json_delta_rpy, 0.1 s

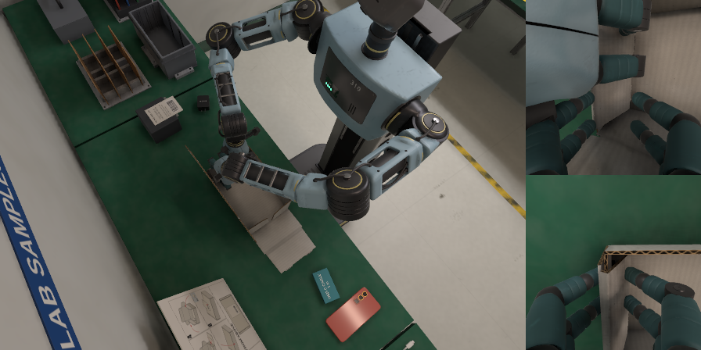R 422 -108 44, 0 -1 -100, -4 100 -1, 17, tips 19 -14 128, 19 18 130, -19 18 130, -19 -14 129. L 496 -78 86, 2 -45 -89, -4 89 -45, 40, tips 18 28 131, 19 -28 131, -19 -28 131, -19 28 131. Base. Camera 663 366 1102, -24 -32 -91, -83 56 2

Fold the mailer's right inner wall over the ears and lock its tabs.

{"right": {"position": {"x": 0.5, "y": -0.8, "z": 0.9}, "rotation": {"roll": 0.8, "pitch": 0.1, "yaw": 0.0}, "grip": 0.00}}
